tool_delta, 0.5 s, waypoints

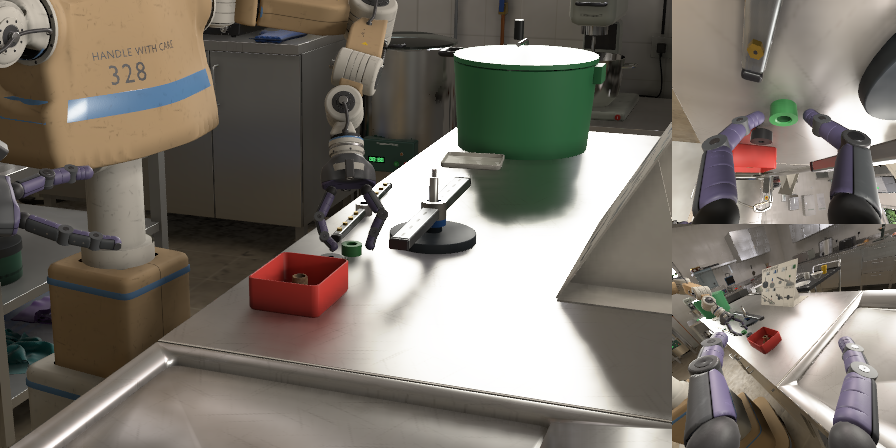R -287 362 1279, 89 14 44, 37 34 -86, 126, tips 0 -74 146, 0 74 147. L 25 565 1777, 5 86 -51, 100 0 9, 45, tips 0 31 146, 0 -31 147. Base. Camera 585, 0 29 96, 100 0 0

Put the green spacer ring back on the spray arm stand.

R500500500 L501499504499500499471t500488500i500509500 B500500500
